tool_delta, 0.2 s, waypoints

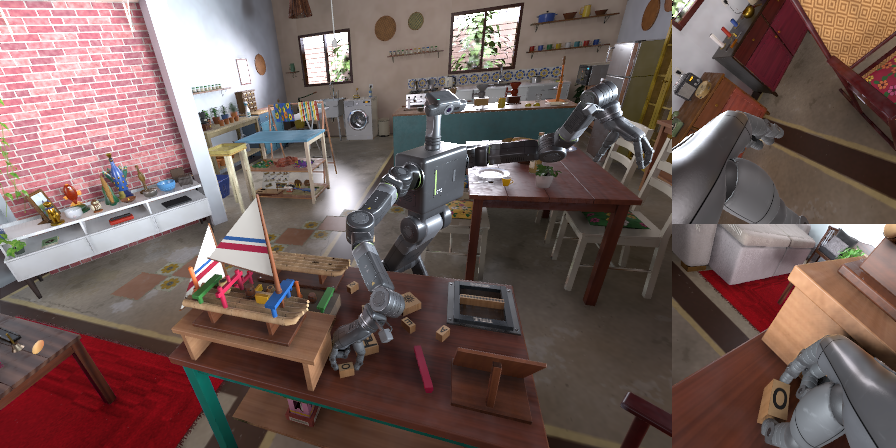R -45 747 603, -11 98 -14, -99 -12 -1, 25, tips 15 18 124, 15 74 125, 6 43 74, -10 41 66, -22 39 59. L 878 367 996, 0 100 0, -57 0 82, 96, tips 15 12 123, 21 -106 124, 4 -106 125, -13 -107 122, -28 -104 102. Base. Camera 1710, -4 45 89, 100 10 0

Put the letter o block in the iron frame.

R501497495500500500483t501509499i501490498m500500497r500500497l501500498 L500500500500500500500 B501500500
